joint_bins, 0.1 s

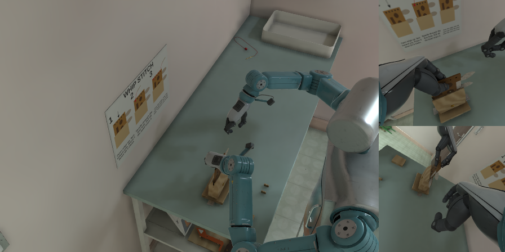R joints 46 62 -33 112 84 -70 -20, 470 -273 163, 1 -1 -100, 57 82 0, 20, tips 17 22 107, 17 71 108, 6 44 74. L joints 60 12 -60 106 30 -78 74, 492 -83 165, -6 -46 -89, -99 13 0, 0, tips 14 -37 124, 21 -49 125, 4 -51 123. Torso joints 283. Base. Camera 333 828 1339, 20 -66 -72, -96 -28 0

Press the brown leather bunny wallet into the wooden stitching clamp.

128 128 128 128 128 128 128 53 128 128 128 128 128 128 128 128 128 127 128 128 127 127 129 128 0 128 128 128 128 128 128 128 128 128 128 128 128 128
